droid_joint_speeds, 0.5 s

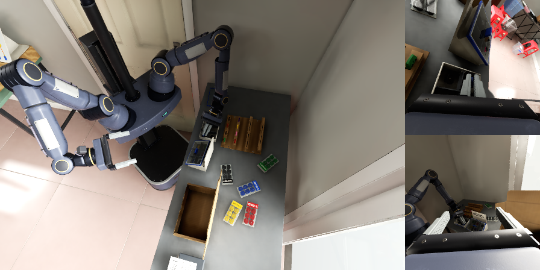R joints 38 4 3 117 62 83 56, 385 -220 393, 39 91 -16, 90 -41 -12, 110. L joints 33 51 5 114 50 32 59, 395 162 38, 14 -73 -67, -72 -53 44, 7. Torso joints 575. Base. Camera 869 -263 1131, -38 32 -87, 70 71 -4

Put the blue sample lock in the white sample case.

[0.00, 0.00, 0.00, 0.00, 0.00, 0.00, 0.00, 0.00, 0.02, 0.04, 0.01, -0.01, 0.02, -0.02, -0.03, 0.90, 0.000, 0.000, 0.000, 0.000]
